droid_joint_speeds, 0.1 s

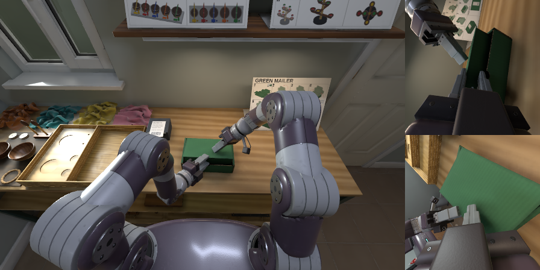R joints 2 31 22 92 -130 -55 108, 456 -61 128, -9 63 -77, 52 -63 -57, 0. L joints -21 4 80 100 -17 -78 -78, 409 -12 108, 76 -59 -27, -34 -2 -94, 30. Torso joints 657. Base. Head 0 50. Camera 19 0 749, 64 0 -77, 0 -100 0

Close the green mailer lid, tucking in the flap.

[-0.01, 0.00, 0.00, 0.00, 0.00, 0.01, 0.00, 1.00, 0.34, -0.12, 0.03, 0.16, -0.61, -0.10, 0.02, 0.70, 0.001, 0.000, 0.000, 0.00, 0.00, 0.00]
